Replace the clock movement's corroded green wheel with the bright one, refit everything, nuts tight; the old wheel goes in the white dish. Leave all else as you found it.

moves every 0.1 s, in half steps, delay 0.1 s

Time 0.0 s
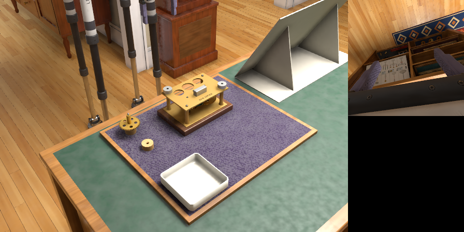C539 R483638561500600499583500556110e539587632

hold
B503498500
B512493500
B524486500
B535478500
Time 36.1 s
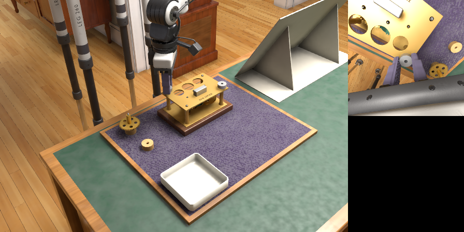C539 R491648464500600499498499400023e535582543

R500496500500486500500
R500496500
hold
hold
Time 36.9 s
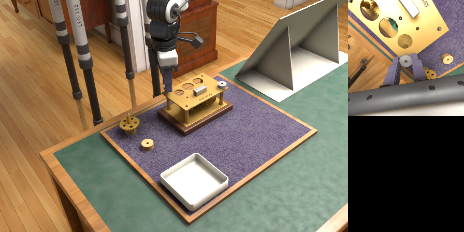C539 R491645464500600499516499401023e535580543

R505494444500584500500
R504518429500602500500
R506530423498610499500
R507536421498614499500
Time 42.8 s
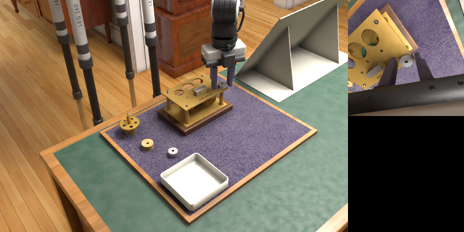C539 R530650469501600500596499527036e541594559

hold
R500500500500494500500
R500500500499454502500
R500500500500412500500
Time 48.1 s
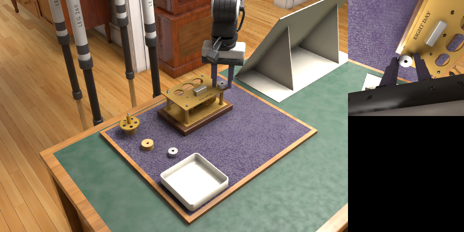C539 R530649469501600499405501531032e541592559

R500500500500618500500
R500500500500618500500
R500500500500618500500
R500500500500618500500
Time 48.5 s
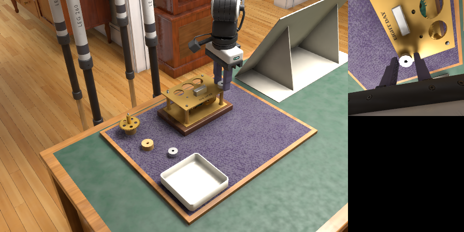C539 R530649469500600499451501587032e541593559

R500500500500618500500
R500500500500618500500
R500500500500620500500
R500500500501620498500
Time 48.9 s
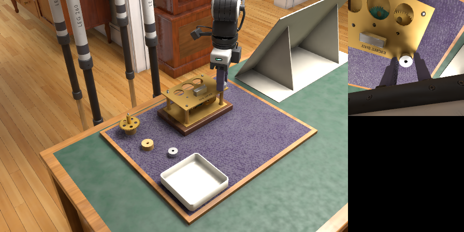C539 R530649469500600499532501595032e541593559

R500500500501618498500
R498500499500610500500
R500500500500570500500
R500500500500528500500
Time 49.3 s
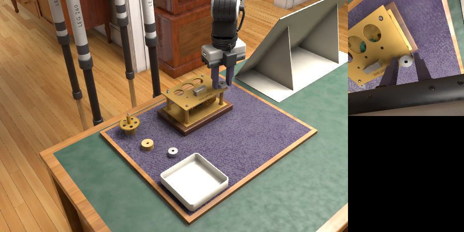C539 R530649469500600499595500530032e541594559

hold
hold
R500500500500500500468
hold
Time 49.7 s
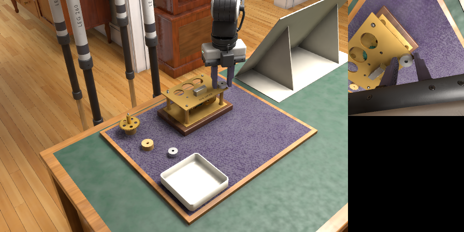C539 R530649469500600499598500518032e541594559

hold
hold
R500500500500492500500
R500500500500452500500e500504500
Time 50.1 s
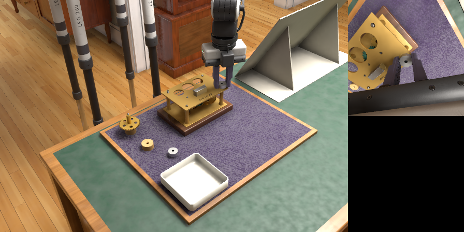C539 R530649469500600499598500518023e541594559

R500500500500410500500
R500500500500386500500
R500500500500382500500
R500500500500382500500e501502503
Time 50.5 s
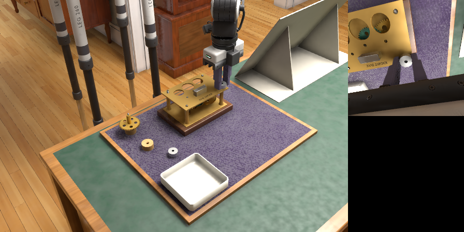C539 R530649469501600499568500573023e541594559

R500500500500382500500
R500500500500382500500
R500500500500382500500
R500500500500382500500
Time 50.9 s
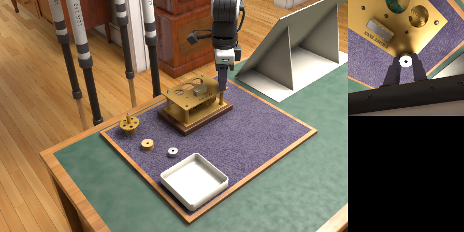C539 R530649469501600500491500600023e541593559

R500500500500382500500
R500500500500382500500
R500500500500382500500
R500500500500382500500
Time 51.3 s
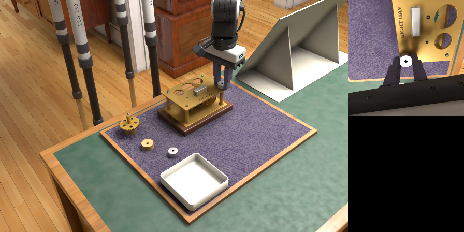C539 R530649469500600500420501560023e541592559

R500500500500382500500e500502500
R500500500500382500500
R500500500500382500500
R500500500500380500500
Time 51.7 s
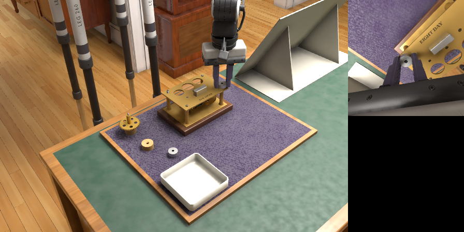C539 R530649469500600500402500480023e541591559

R500500500500380500500
R500500500500382500500
R500500500500382500500
R500500500500382500500
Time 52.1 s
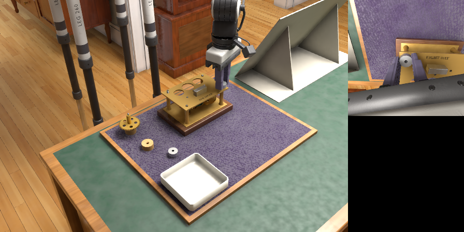C539 R530649469500600499451500413023e541589559

R500500500500382500500e499494502
R500500500500382500500
R500500500500382500500
R500500500500382500500
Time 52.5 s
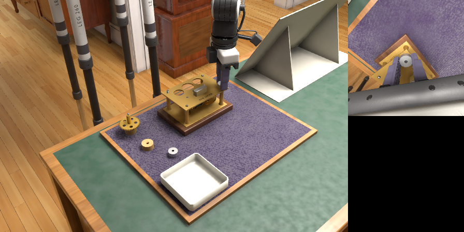C539 R530649469500600499532499405023e540588559

R500500500500390500500e499492502
R500500500500428500500
R500500500500470500500
hold
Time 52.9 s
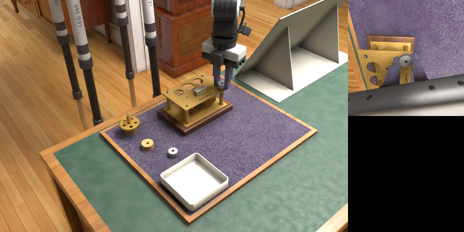C539 R530649469500600499582499443023e540586559

hold
R500500500500500500510
R500500500500500500509
hold
hold
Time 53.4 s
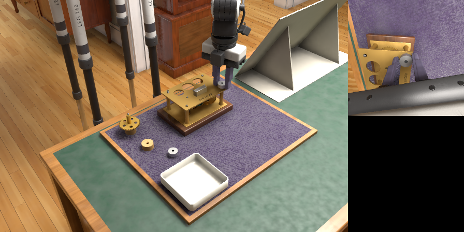C539 R530649469500600499583499444032e540586559

R500500500500508500500
R500500500500548500500
R500500500500590500500
R500500500500614500500
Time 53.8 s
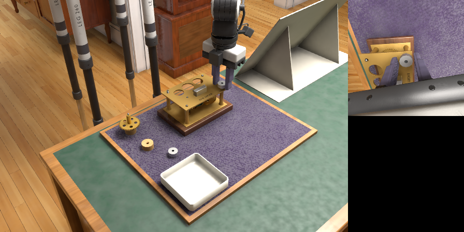C539 R530649469500600499568499427032e540586559

R500500500500618500500
R500502500500618500500
R500502500500618500500
R500500500500618500500
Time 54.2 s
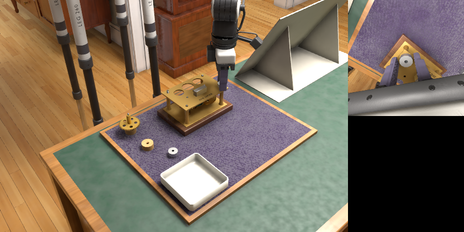C539 R530649469500600500491500400032e540588559

R500498500500618500500
R500500500500618500500
R500500500500618500500e502518501
R500500500500618500500
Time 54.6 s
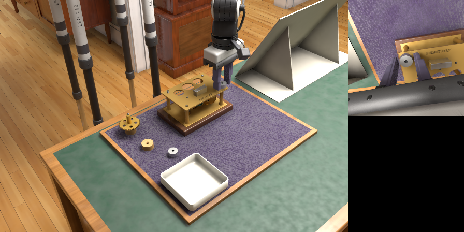C539 R530649469500600500426500432032e541589559

R500500500500618500500
R500500500500618500500
R498500499500618500500
R500500500500618500500
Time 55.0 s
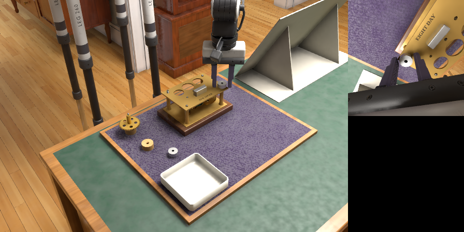C539 R530649469501600500401501510032e541592559

R500500500500618500500
R500500500500618500500
R500500500500620500500
R500500500500620500500
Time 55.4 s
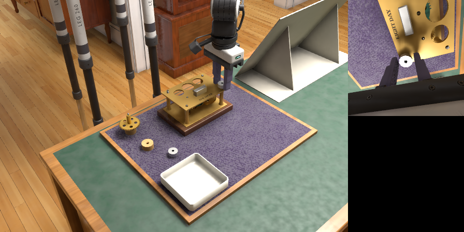C539 R530649469501600499451501587032e541592559

R500502500500618500500
R500502500500618500500
R500500500500618500500
R500498500500618500500
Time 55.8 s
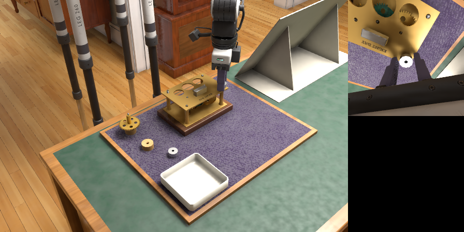C539 R530649469501600499533501594032e541593559

R500500500500618500500e500510496
R500500500500618500500
R500500500500610500500
R500498500501570498500
